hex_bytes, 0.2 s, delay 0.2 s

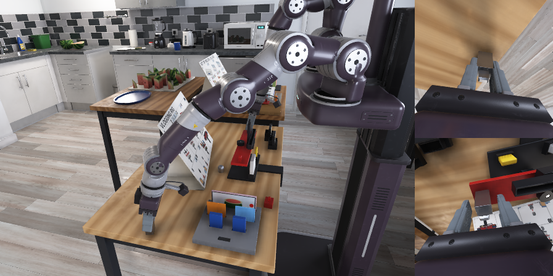R 174 467 1092, -20 98 6, -27 0 -96, 52. L -198 572 611, -22 98 1, -2 0 -100, 27. Base. Camera 607, -2 43 90, 100 3 0

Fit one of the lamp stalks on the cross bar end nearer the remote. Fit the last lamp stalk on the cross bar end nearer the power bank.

7D17FB7048038077FF72E7E87E571B800800800D0C800800800
